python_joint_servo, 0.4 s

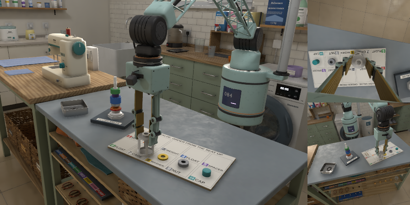R joints -13 59 61 0 59 10, 1014 233 80, 0 0 -100, 5 -100 0, 54. Torso joints 147. Camera 1529 843 477, -63 -70 -33, -75 66 3
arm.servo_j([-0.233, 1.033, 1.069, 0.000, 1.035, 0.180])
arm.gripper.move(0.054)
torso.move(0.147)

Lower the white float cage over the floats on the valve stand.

arm.servo_j([-0.193, 0.945, 1.114, 0.001, 1.080, 0.140])
arm.gripper.move(0.048)
